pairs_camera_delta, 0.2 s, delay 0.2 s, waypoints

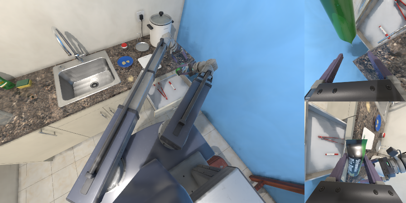R 217 -243 802, -53 -14 84, -40 -83 -40, 49. L 249 -362 893, 61 34 71, -77 7 63, 80. Camera 1051, 0 -46 -89

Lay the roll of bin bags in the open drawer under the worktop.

R: position x=+0 y=-1 z=+0 rotation rx=+0.0 ry=+0.2 rz=-0.1 grip=-10 | L: position x=+28 y=-1 z=+2 rotation rx=-0.1 ry=+0.1 rz=+0.0
